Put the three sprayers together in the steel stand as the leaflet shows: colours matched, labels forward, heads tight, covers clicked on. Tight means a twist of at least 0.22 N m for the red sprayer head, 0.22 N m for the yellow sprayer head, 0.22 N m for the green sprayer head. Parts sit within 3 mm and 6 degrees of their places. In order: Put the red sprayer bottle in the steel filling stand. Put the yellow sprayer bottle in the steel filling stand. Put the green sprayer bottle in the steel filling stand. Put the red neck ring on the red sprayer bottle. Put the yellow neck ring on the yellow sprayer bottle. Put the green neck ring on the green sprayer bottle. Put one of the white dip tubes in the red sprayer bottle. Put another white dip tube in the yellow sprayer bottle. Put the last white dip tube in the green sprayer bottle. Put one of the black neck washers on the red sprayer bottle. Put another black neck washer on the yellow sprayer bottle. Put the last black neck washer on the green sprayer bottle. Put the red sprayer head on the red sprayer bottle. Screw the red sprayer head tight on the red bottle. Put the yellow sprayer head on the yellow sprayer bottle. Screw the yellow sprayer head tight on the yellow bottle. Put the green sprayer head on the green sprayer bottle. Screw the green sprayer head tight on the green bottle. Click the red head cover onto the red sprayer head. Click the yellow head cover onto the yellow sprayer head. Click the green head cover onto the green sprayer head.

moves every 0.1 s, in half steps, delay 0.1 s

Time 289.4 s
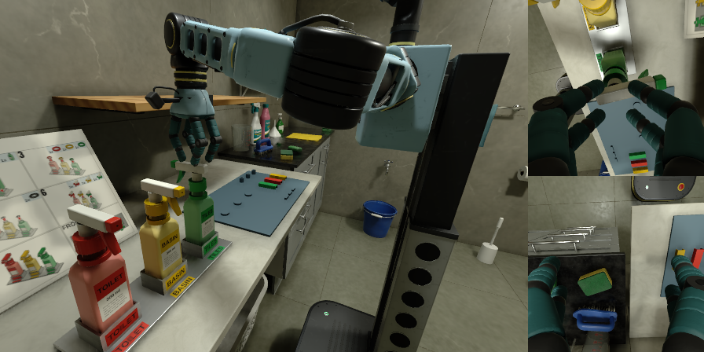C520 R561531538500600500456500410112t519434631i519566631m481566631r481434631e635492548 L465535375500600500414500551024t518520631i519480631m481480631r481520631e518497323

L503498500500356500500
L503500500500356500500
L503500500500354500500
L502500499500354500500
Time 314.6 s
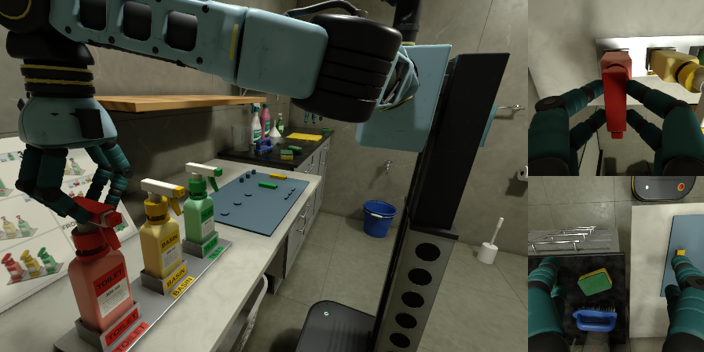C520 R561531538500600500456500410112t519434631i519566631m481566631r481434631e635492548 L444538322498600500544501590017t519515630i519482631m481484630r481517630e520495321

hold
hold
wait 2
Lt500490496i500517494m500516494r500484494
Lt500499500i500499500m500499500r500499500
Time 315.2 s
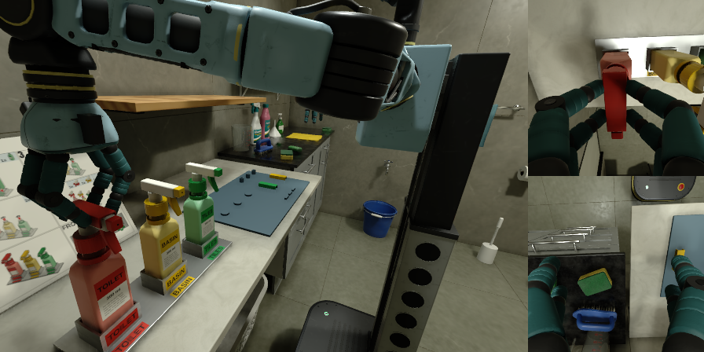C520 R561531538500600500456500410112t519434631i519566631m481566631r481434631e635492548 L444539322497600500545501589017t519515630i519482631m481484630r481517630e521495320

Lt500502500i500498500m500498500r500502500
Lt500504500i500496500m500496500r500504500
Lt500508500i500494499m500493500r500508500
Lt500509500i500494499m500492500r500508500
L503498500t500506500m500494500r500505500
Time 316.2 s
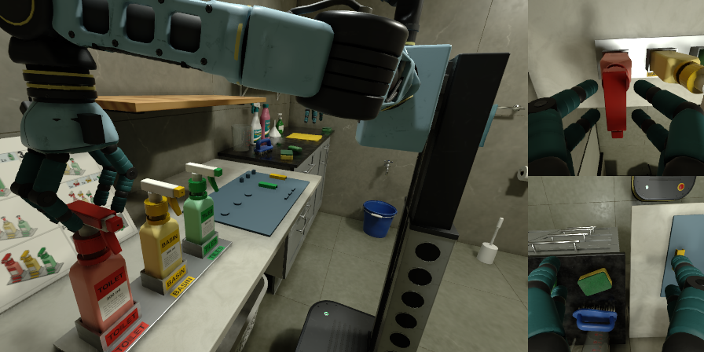C520 R561531538500600500456500410112t519434631i519566631m481566631r481434631e635492548 L444539322497600501545501589036t519526631i519474631m481474631r481526631e521495320

L524450549
L540466585499498498500
L551484614
L559492628
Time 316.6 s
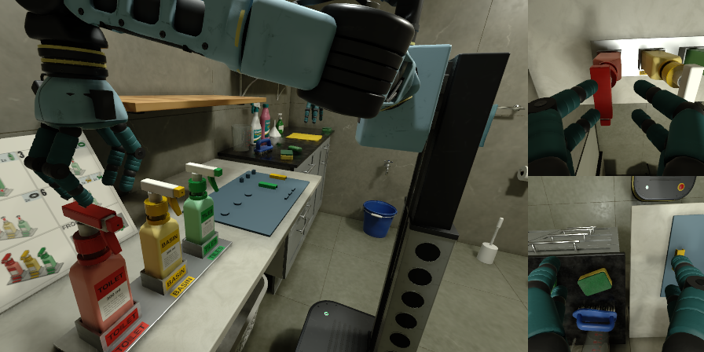C520 R560531538500600500456500410112t519434631i519566631m481566631r481434631e635492548 L446532328497600500545501589036t519526631i519474631m481474631r481526631e523493319

L560496632
L560496632
L560496632
L560498632
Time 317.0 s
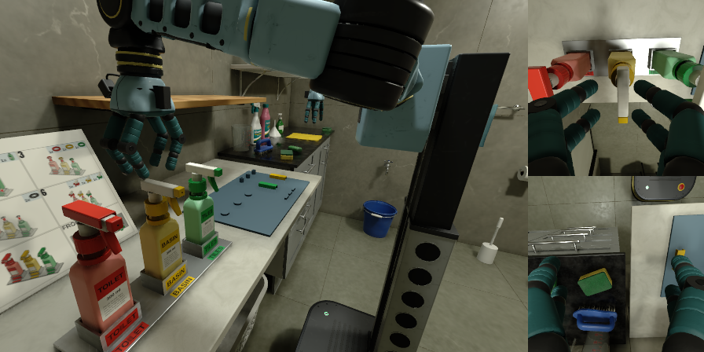C520 R561531538500600500456500410112t519434631i519566631m481566631r481434631e635492548 L455531349497600499544502590036t519526631i519474631m481474631r481526631e525492318

L560498632
L560498632503498498500e457522529
L560500632e448524538
L558504633e443528547
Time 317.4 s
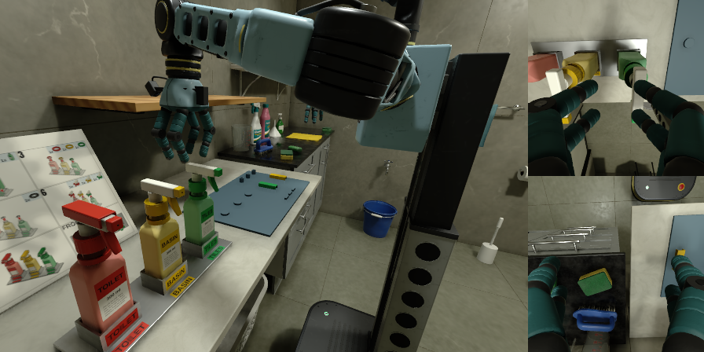C520 R561531538500600500456500410112t519434631i519566631m481566631r481434631e635492548 L464530370497600499544502590036t519526631i519474631m481474631r481526631e521495321

L558512631e440528554
L557522629
L556534627
L555544626502498499500
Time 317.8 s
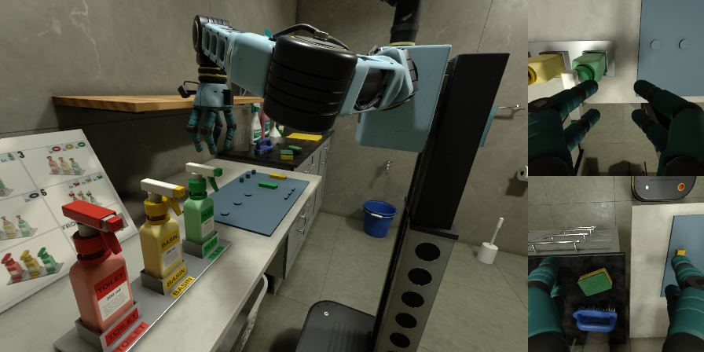C520 R561531538500600500456500410112t519434631i519566631m481566631r481434631e635493548 L473532391498600500543501590036t519526631i519474631m481474631r481526631e511499328

L555550623
L554552621e449534587
L554552621502500499500e453526591
L554552621
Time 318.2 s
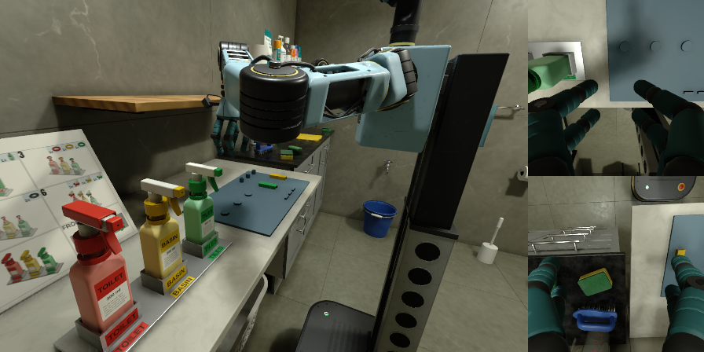C520 R561531539500600500456500410112t519434631i519566631m481566631r481434631e635493548 L482540412498600499542501591036t519526631i519474631m481474631r481526631e502505341

L556552620
L556554620
L553554620
L553554620502498499500
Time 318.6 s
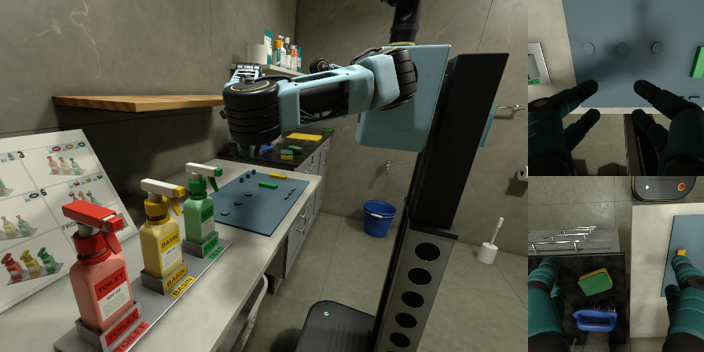C520 R561531539500600500456500410112t519434631i519566631m481566631r481434631e635493548 L490548432499600499542501591036t519526631i519474631m481474631r481526631e496510357

L553554620
L553554620
L553552620
L553552620
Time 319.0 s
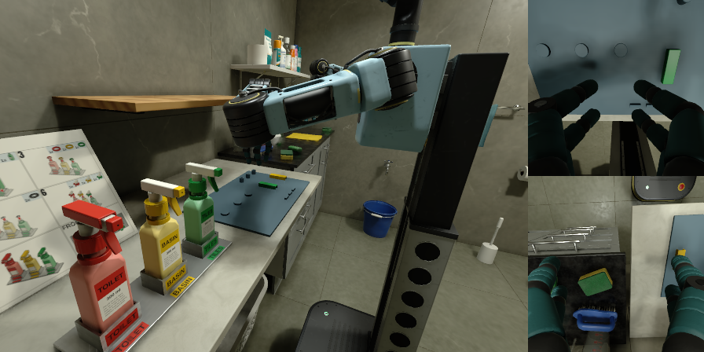C520 R561531539500600500456500410112t519434631i519566631m481566631r481434631e635493548 L498557451500600499542501591036t519526631i519474631m481474631r481526631e494515377

L553552620
L553554620
L553554620503498500500
L553552620
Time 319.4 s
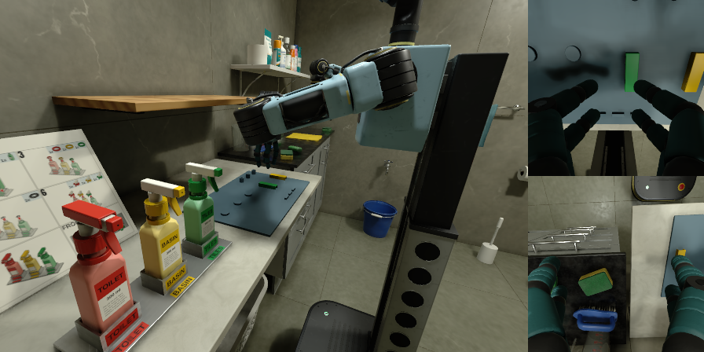C520 R561531539500600500456500410112t519434631i519566631m481566631r481434631e635493548 L507566471500600498542502591036t519526631i519474631m481474631r481526631e498518396

L552552618
L551550614
L544544601
L537536582
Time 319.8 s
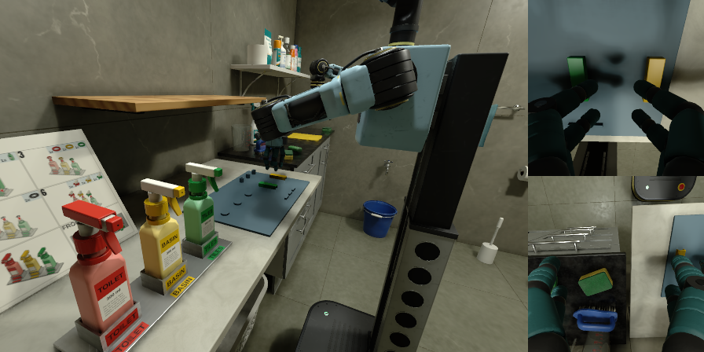C520 R561531539500600500456500410112t519434631i519566631m481566631r481434631e635492548 L515575491500600498541502591036t519526631i519474631m481474631r481526631e509519415

L523522552
L512512523
hold
hold
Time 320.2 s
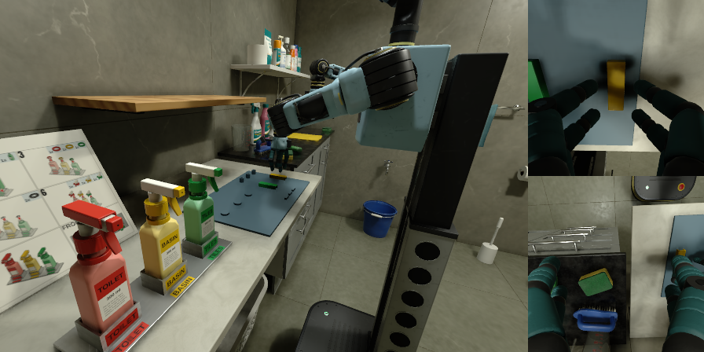C520 R561531539500600500456500410112t519434631i519566631m481566631r481434631e635492548 L520579502500600499541501591036t519526631i519474631m481474631r481526631e518518426

hold
hold
hold
hold
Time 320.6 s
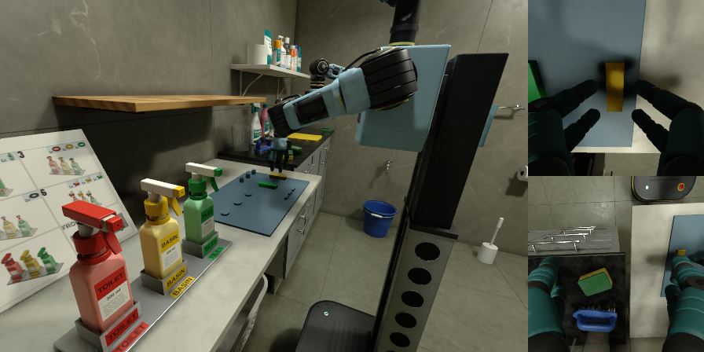C520 R561531539500600500456500410112t519434631i519566631m481566631r481434631e635492548 L520580502500600499541501591036t519526631i519474631m481474631r481526631e518518426

hold
L499500496
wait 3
L501518494
L501538494
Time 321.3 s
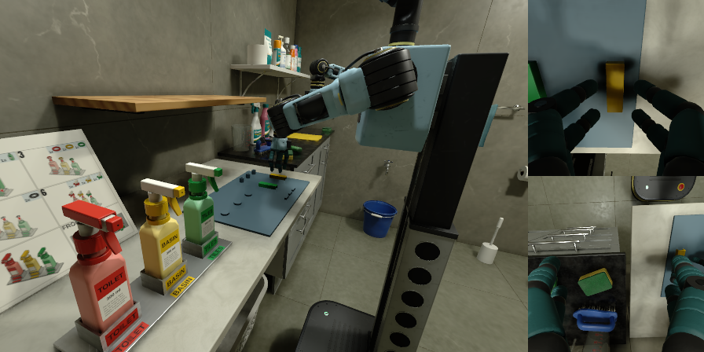C520 R561531539500600500456500410112t519434631i519566631m481566631r481434631e635492548 L520580502500600499541501591036t519526631i519474631m481474631r481526631e518518426

L501550494502498499500
L500546497
L502530496
hold
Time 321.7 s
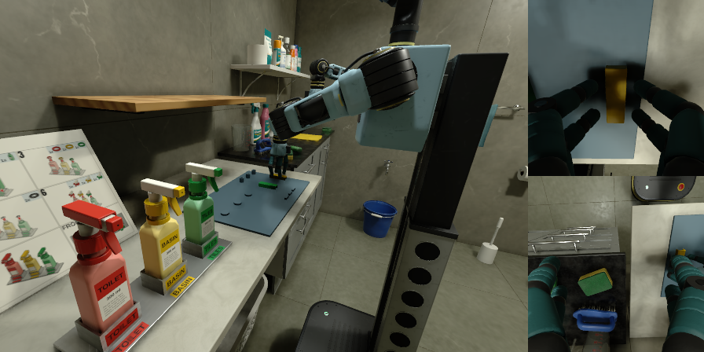C520 R561531539500600500456500410112t519434631i519566631m481566631r481434631e635492548 L520587502500600500540500592036t519526631i519474631m481474631r481526631e519521426

hold
hold
L500500497
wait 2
Lt500496500i500505500m500505500r500495500
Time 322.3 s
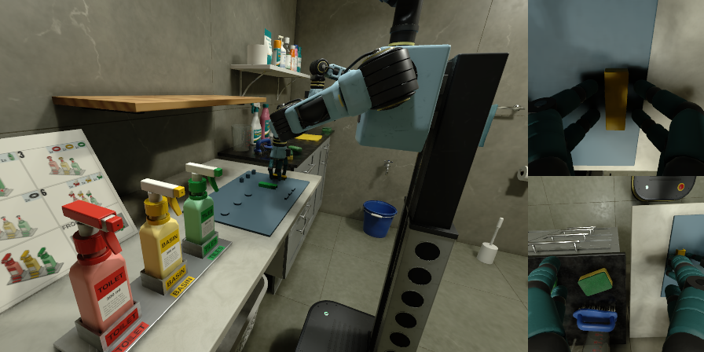C520 R561531539500600500456500410112t519434631i519566631m481566631r481434631e635492548 L520589502500600500540500592036t519526631i519474631m481474631r481526631e520522426

hold
hold
Lt500496500i500505500m500504500r500496500
Li500505500m500504500r500496500
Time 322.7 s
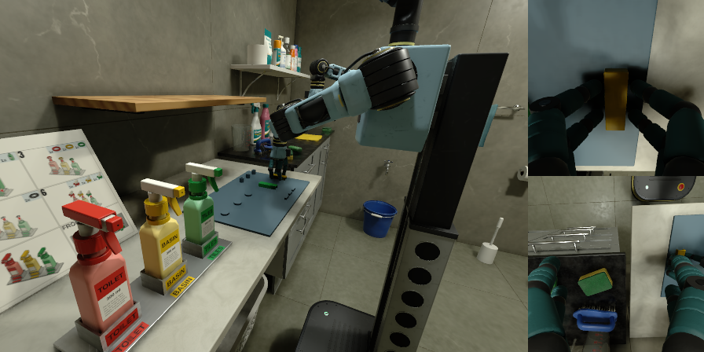C520 R561531539500600500456500410112t519434631i519566631m481566631r481434631e635492548 L520589502500600500540500592028t519522631i519478631m481478631r481522631e520522426

Lt500496500m500504500r500496500
Lt500496500i500505500m500504500r500496500
Lt500499500i500500501m500504500r500496500
Lt500498499i500505498m500505498r500495498
Lt500494498i500512496m500511496r500489496
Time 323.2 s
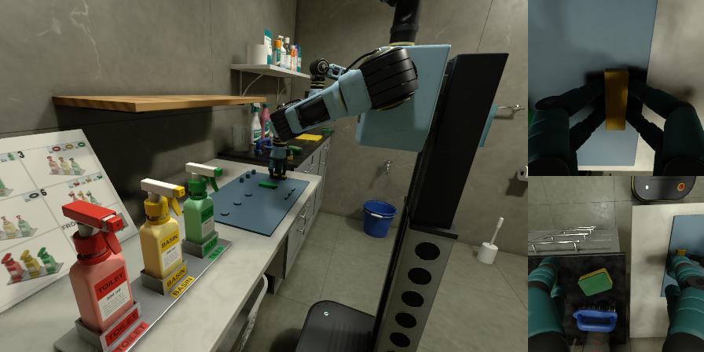C520 R561531539500600500456500410112t519434631i519566631m481566631r481434631e635492548 L520589502500600500540500592021t519519631i519481632m481482631r481518631e520522426

Lt500490497i500517493m500516494r500484494
hold
L502484496i500515494m500515494r500485494
L502458496
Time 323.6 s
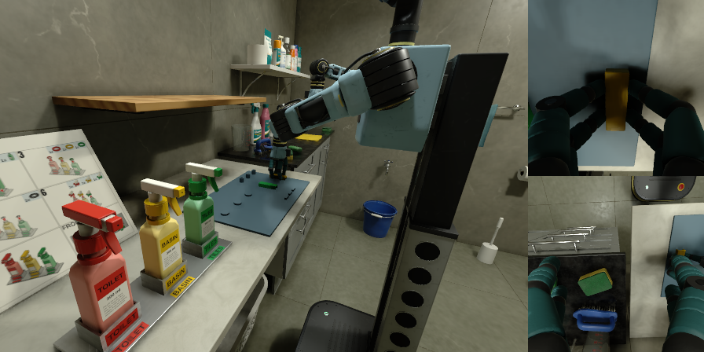C520 R561531539500600500456500410112t519434631i519566631m481566631r481434631e635492548 L520589502500600500540500592018t519518630i519483631m481483631r481517631e520522426

L494432482
L483416456e449486461
L470418425e433494432
L460428398
